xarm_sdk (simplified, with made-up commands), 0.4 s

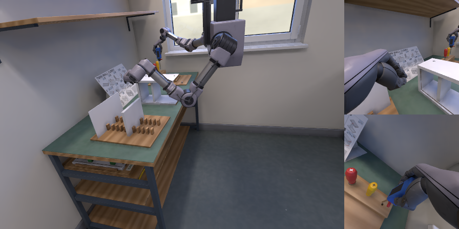R 508 -729 1074, 1 2 -100, 99 -17 1, 36, tips 15 22 124, 23 73 125, 5 72 125, -13 72 121, -32 67 109. L 583 98 1057, -3 -66 -75, -76 50 -42, 0, tips 14 -39 123, 20 -48 125, 5 -50 124, -11 -51 122, -37 -88 109. Base. Camera 272 1283 1417, 8 -88 -47, -99 -3 -11
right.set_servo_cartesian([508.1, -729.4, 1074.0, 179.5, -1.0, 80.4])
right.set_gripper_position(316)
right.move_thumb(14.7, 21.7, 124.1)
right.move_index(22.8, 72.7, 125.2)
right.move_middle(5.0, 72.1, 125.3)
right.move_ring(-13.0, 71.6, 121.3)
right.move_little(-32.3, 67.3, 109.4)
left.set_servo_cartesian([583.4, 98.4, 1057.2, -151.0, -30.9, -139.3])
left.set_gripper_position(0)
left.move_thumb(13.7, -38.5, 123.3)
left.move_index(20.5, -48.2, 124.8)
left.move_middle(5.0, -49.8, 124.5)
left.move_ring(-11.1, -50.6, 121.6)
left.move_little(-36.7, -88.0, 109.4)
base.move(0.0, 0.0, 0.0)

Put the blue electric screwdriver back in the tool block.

right.set_servo_cartesian([508.0, -729.6, 1071.7, 179.4, 0.4, 80.4])
right.set_gripper_position(184)
right.move_thumb(19.8, 60.7, 109.1)
right.move_index(21.8, 53.4, 120.3)
right.move_middle(5.0, 59.1, 121.2)
right.move_ring(-13.1, 65.2, 119.8)
right.move_little(-31.9, 67.3, 109.4)
left.set_servo_cartesian([583.2, 98.4, 1057.2, -151.0, -30.9, -139.3])
left.move_thumb(14.6, -42.1, 122.4)
left.move_index(20.5, -50.9, 124.8)
left.move_middle(5.0, -48.7, 124.6)
left.move_ring(-11.5, -50.5, 121.6)
left.move_little(-37.0, -88.3, 109.3)
base.move(-0.2, 0.0, 0.0)
